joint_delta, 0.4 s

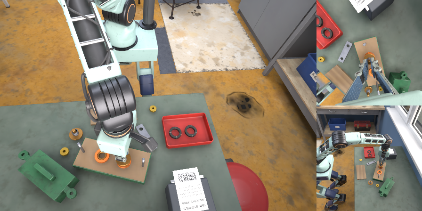R joints 29 41 45 77 -29 73 -53, 599 -13 98, 0 0 -100, 94 -34 0, 11. Torso joints 238. Base. Camera 798 14 660, -53 15 -84, 13 99 9

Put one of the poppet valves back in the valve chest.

R498504497506497490503489 B500500500
